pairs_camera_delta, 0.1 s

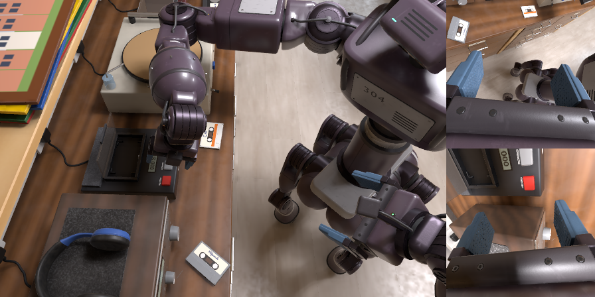R -132 22 836, -32 44 84, 95 18 27, 84. L 202 94 551, -52 -20 83, 57 -80 17, 94. Camera 892, 0 -55 -83

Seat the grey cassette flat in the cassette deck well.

R: position x=+14 y=+23 z=-7 rotation rx=-4.5 ry=+7.6 rz=+14.2 | L: position x=-1 y=+1 z=+0 rotation rx=+0.1 ry=+0.1 rz=+0.0
